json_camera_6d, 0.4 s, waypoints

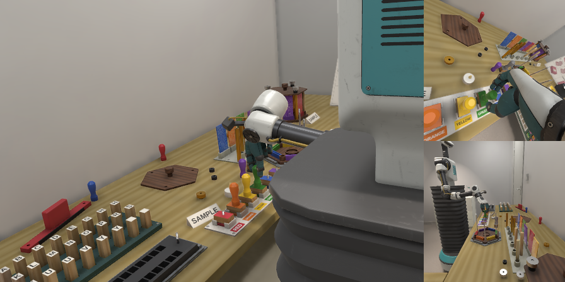R 125 78 1190, 11 94 32, -20 -29 94, 32, tips 15 23 124, 23 70 125, 6 71 125, -10 41 65, -22 39 59. Base. Camera 546, -10 -94 -32
{"arm": {"position": [0.125, 0.078, 1.190], "rotation": [-0.973, 0.169, -0.157, -0.201, -0.289, 0.936], "gripper": 0.032, "thumb": [0.015, 0.023, 0.124], "index": [0.023, 0.070, 0.125], "middle": [0.006, 0.071, 0.125], "ring": [-0.010, 0.041, 0.065], "little": [-0.022, 0.039, 0.059]}, "base": [0.000, 0.000, 0.000]}

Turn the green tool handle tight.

{"arm": {"position": [0.125, 0.077, 1.189], "rotation": [-0.500, 0.325, -0.802, -0.860, -0.079, 0.504], "gripper": 0.033, "thumb": [0.015, 0.023, 0.124], "index": [0.023, 0.070, 0.125], "middle": [0.006, 0.071, 0.125], "ring": [-0.010, 0.040, 0.065], "little": [-0.021, 0.039, 0.059]}, "base": [0.000, 0.000, 0.000]}
